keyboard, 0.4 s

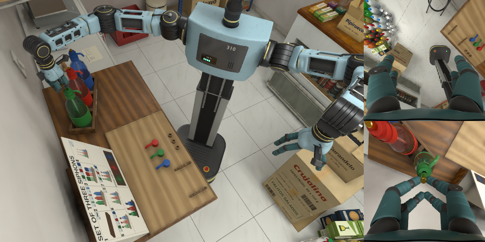R -474 831 687, 1 100 2, 81 1 -58, 7, tips 18 -13 131, 19 10 131, -19 5 131, -19 -6 131. L 405 660 314, 0 100 0, -94 0 35, 112, tips 19 66 131, 19 -66 131, -19 -66 131, -19 66 131. Base. Camera 1165, 5 84 54, 100 -7 0

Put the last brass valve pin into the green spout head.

R> f4 x7
